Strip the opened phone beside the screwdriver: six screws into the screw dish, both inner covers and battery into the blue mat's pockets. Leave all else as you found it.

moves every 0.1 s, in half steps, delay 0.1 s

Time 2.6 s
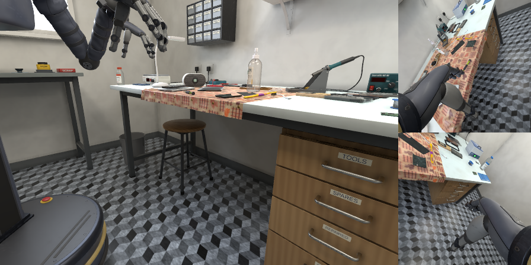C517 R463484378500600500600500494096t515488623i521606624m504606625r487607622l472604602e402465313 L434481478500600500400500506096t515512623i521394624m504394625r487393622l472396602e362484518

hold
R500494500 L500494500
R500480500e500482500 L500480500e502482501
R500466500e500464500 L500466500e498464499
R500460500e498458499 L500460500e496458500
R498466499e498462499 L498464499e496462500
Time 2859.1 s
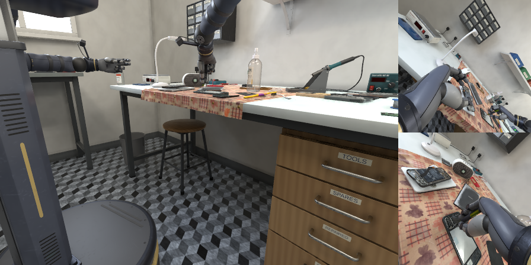C517 R503508490501599516510484598002t517539623i524557625m506555623r490543555l478542550e529428393 L403486529597500475475500403035t515478624i524428625m506428625r490460566l478461559e312483448

hold
hold
hold
hold
Rt498507497i499495498m500498499
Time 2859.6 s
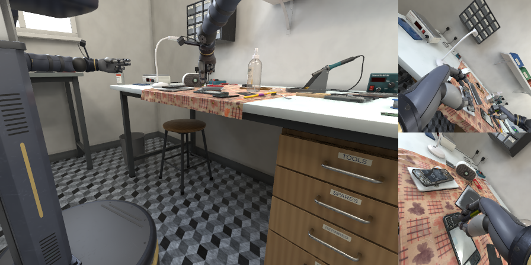C517 R503508490500599516505484599002t517539623i524557625m506555623r490543555l478542550e529427393 L403486529597500475475500403035t515478624i524428625m506428625r490460566l478461559e312483448

Rt501500500i500500501m500499500
Rt500498500i500502500m500502500
Rt500497500i500503500m500503500
Rt499497500i500504499m500505500
Rt499493500i500507499m500509501r500499502l500499501
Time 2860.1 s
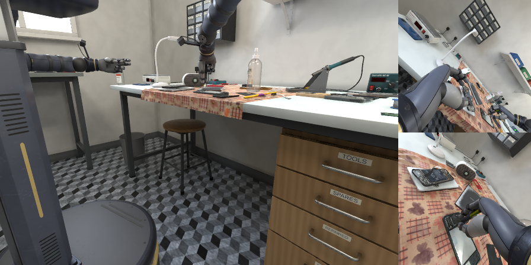C517 R503508491500599516505484599006t517536624i525559626m506556623r490543555l478542550e529427393 L403486529597500475475500403035t515478624i524428625m506428625r490460566l478461559e312483448

Ri499506500m501509502r500498506l501498505
Rt499494500m501506501r500499504l500498504
Rt499497501m500502501r500497504l501498506
Rr500499505
Rl501499504
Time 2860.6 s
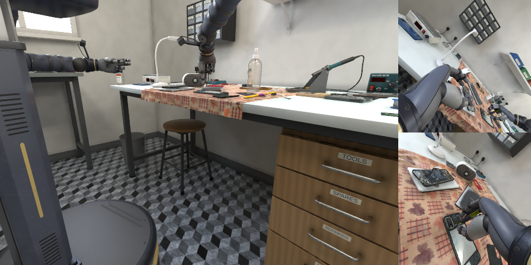C517 R503508491500599516505484599022t516529624i524566625m507566625r490541560l478540555e529427393 L403486529597500475475500403035t515478624i524428625m506428625r490460566l478461559e312483448

R502512497
R501512498497510501500r500500502
R501510498497528501500
R498510499499548502500r500500501
R497510498500566500500
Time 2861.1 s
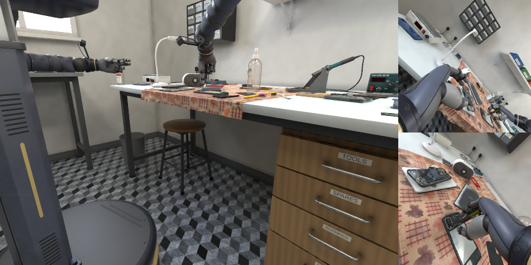C517 R503508491501599516514485598023t515528625i524566625m506566625r490540566l479539559e529429393 L403486529597500475475500403035t515478624i524428625m506428625r490460566l478461559e312483448

R494510498498576499500e480550539
R496510500498578499500e474544559
R496510502498580499500e468546568
R496510502497580501500e462546573
R496510502497580501500e457542574
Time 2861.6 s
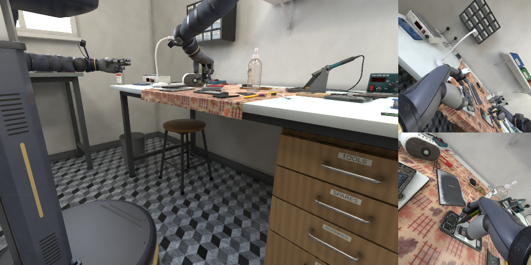C517 R503508491510599512573484566023t515528625i524566625m506566625r490540566l479539559e523441404 L403486529597500475475500403035t515478624i524428625m506428625r490460566l478461559e312483448

R496510502498580499500e451540573
R496510502498572499500
R498510503497556501500
R499510502497536501500
R499510497498518499500
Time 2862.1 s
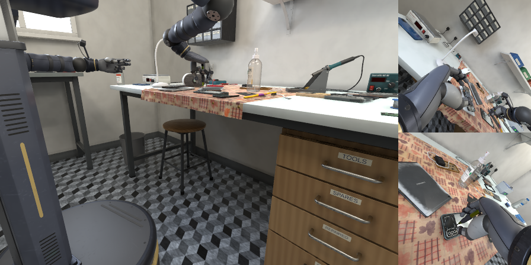C517 R502508492515599503599485506023t515528625i524566625m506566625r490540566l479539559e512451421 L403486529597500475475500403035t515478624i524428625m506428625r490460566l478461559e312483448

hold
R499510497499500502500
hold
hold
R500510500
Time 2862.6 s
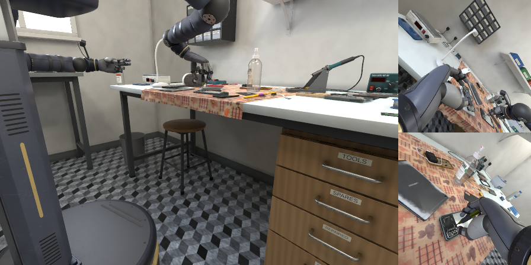C517 R502508492516599502599484498023t515528625i524566625m506566625r490540566l479539559e510452423 L403486529597500475475500403035t515478624i524428625m506428625r490460566l478461559e312483448

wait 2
Rt500505500i500496500m500496500
Rt500506500i500495500m500495500
Ri500495500m500495500
Rt500505500i500495500m500495500
Rt499505500i500495500m500495500
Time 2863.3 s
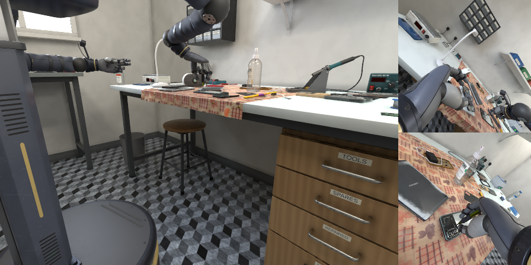C517 R502508492516599502599484498012t516534625i524561626m506561625r490540566l479539559e510452423 L403486529597500475475500403035t515478624i524428625m506428625r490460566l478461559e312483448

Rt500501500i500499500m500499500
Rt500506498i499497499m500498499r500500499
Rt501513495i499494497m500495497r500500497l500501498
Rt502518493i498491497m500492496l501500497
R499512497r500500497l501500497
R502516497i498491497r500500497l501500497
R502516497499496502500r500500497
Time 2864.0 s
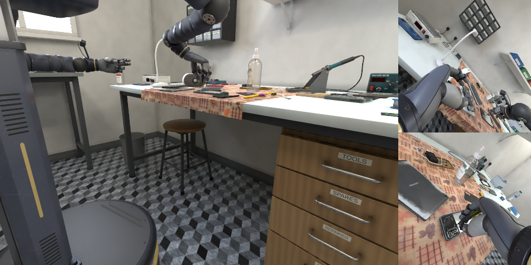C517 R502508492516599502599485498004t515538624i523558625m506556624r490540562l479539556e510452423 L403486529597500475475500403035t515478624i524428625m506428625r490460566l478461559e312483448

R500516496497490501500r500500497l500500498
R500516496497486501500r500500497l500500498
R502516497499484502500
R503516495499480502500
R502516494497476501500r499501498l500501499
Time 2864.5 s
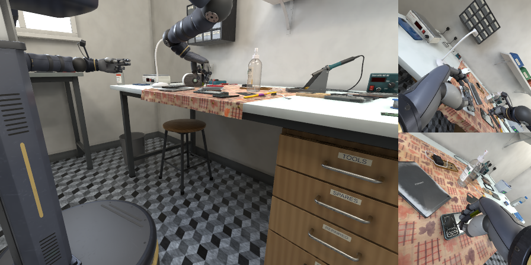C517 R502508491515599504598484509004t516538624i523558625m506556624r491540558l479539553e512451420 L403486529597500475475500403035t515478624i524428625m506428625r490460566l478461559e312483448

R502516494497472501500e517488480
R500516496497470501500e520484477
R503516495497468501500t500516494m500495498r500502499l500501499
R503516495499466502500
R502516494499466502500
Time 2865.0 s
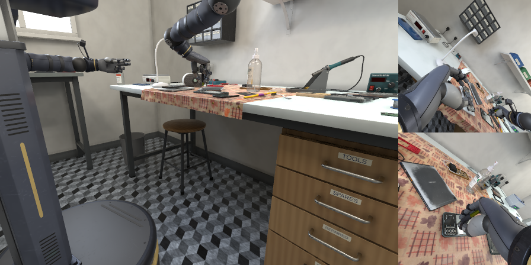C517 R502508491514599507592484536003t517538624i523558625m506555624r490541557l478541552e517447415 L403486529597500475475500403035t515478624i524428625m506428625r490460566l478461559e312483448

R502516494497466501500
R502516497497464501500t498516493m499497498r500501499l500501499
R502516497497464501500
R502514494499466502500e517482470
R503514495499466502500t497515494i499490496m500497499e517480470
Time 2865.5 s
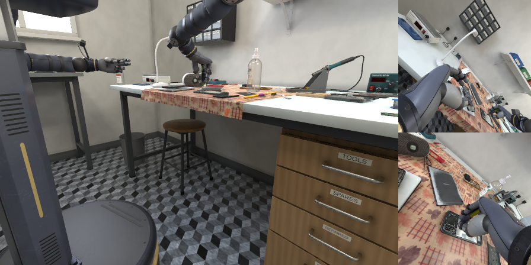C517 R502508491511599512576484563003t517539623i523558625m505555624r490543556l478542551e522443406 L403486529597500475475500403035t515478624i524428625m506428625r490460566l478461559e312483448

R503514495497464501500e514482471
R505514496497464501500
R505514496499466502500
R505516496499466502500
R505516496498466499500
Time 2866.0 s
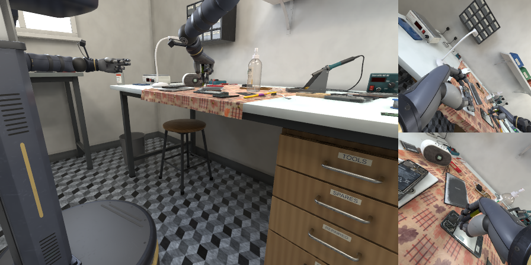C517 R503508491507599515551484584002t517539623i525557625m505555624r490543555l478542550e526437398 L403486529597500475475500403035t515478624i524428625m506428625r490460566l478461559e312483448

R505514496498466499500
R504514498497468501500
R504514498497468501500
R504514498499472502500e506480494
R504516498499476502500
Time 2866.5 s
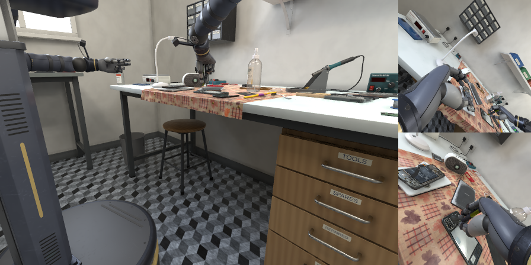C517 R503508490503599516523484596002t516539623i525557625m505555624r490543555l478542550e528433393 L403486529597500475475500403035t515478624i524428625m506428625r490460566l478461559e312483448

R504516498497478501500
R504516498497482501500
R504516498497486501500t497515494
R504514498498488499500
hold
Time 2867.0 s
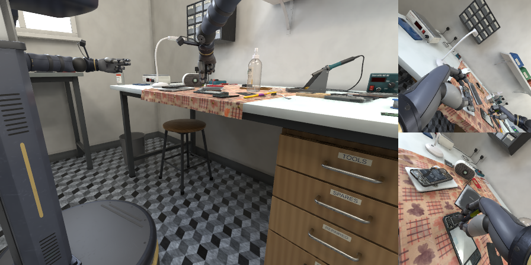C517 R503508490500599516507484599002t516539623i525557625m505555624r490543555l478542550e529428393 L403486529597500475475500403035t515478624i524428625m506428625r490460566l478461559e312483448

hold
Rt501516494i497493497m500495497
hold
hold
hold
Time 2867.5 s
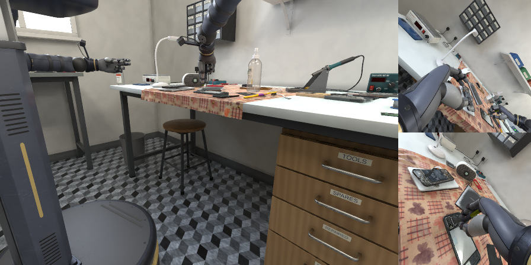C517 R503508490500599516505484599002t516539623i524557625m505555624r490543555l478542550e529427393 L403486529597500475475500403035t515478624i524428625m506428625r490460566l478461559e312483448

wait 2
Rt500510496i499494498m500497498
Rt500502500i500499500m500499500
Rt500499500i500501500m500501500
Rt500498500i500503500m500503500
Rt500497500i500504500m500504500
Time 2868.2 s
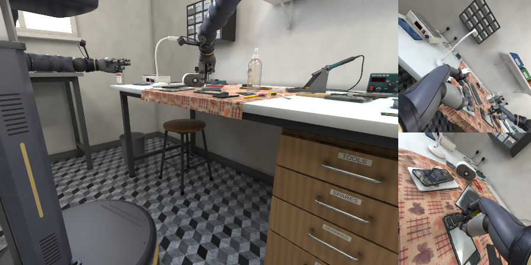C517 R503508491500599516505484599005t517537624i524559625m505556624r490543555l478542550e529427393 L403486529597500475475500403035t515478624i524428625m506428625r490460566l478461559e312483448

Rt499494500i500505500m500506501r500500501l500500501
Rt499492500i500506500m501507501r500499504l500498504
Ri500503500r500497505l501498506
Rr500498506l501499503
Rm500502500l501498503
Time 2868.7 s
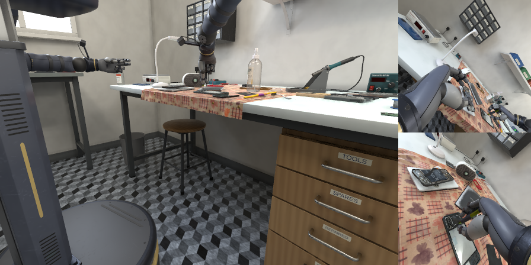C517 R503508491500599516505484599021t516529624i524566625m506564625r490541560l478540555e529427393 L403486529597500475475500403035t515478624i524428625m506428625r490460566l478461559e312483448

Rl501499503
Rr500500502l501499503
R499512497497506501500r500500502l500500502
R499510497497522501500r500500502l500500502
R498510499499540502500r500500502
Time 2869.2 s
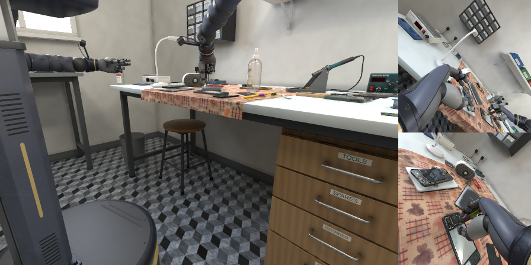C517 R503508491500599516509484598022t516528624i524565625m506566625r490540564l479539559e529427393 L403486529597500475475500403035t515478624i524428625m506428625r490460566l478461559e312483448

R497510498499560502500e487542516
R496510500497574501500
R494510501498580499500
R494510501498580499500
R497510501500580500500e463544572
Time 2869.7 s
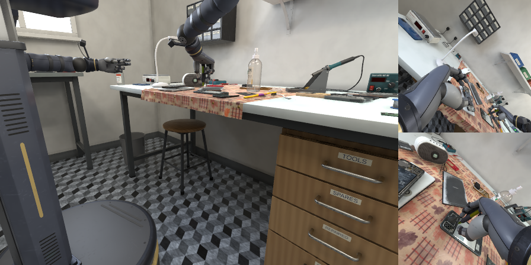C517 R503508491509599513565484575022t516528624i524565625m506566625r490540566l479539560e525438399 L403486529597500475475500403035t515478624i524428625m506428625r490460566l478461559e312483448

R497510501498580499500e458540576
R496510502497580501500e451542576
R496510502497576501500e449538567
R496510502497562501500e455530555
R497510501497544501500
